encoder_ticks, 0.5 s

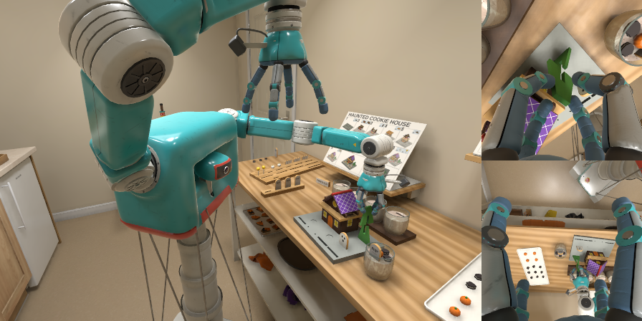R joints 131 62 -82 88 -48 110 151, 372 -194 531, 0 0 -100, 0 100 0, 126, tips 0 -73 123, 72 0 123, 0 72 123, -72 0 123. L joints 78 29 -62 57 -101 92 -11, 588 163 151, 0 -1 -100, 61 -79 1, 36, tips 0 24 123, 19 0 125, 0 -25 123, -18 0 125. Torso joints 468. Base. Camera 469 -662 598, -35 88 -33, 93 35 -5
3537,2749,1119,3048,1504,3302,3766,126,0,-73,123,72,0,123,0,72,123,-72,0,123,2938,2383,1342,2697,899,3091,1919,36,0,24,123,19,0,125,0,-25,123,-18,0,125,468,0,0,2048

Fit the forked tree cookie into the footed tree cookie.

3537,2749,1119,3048,1504,3302,3766,126,0,-73,123,72,0,123,0,72,123,-72,0,123,2937,2387,1343,2704,900,3093,1922,36,0,24,123,15,0,123,0,-24,124,-14,0,124,468,0,0,2048
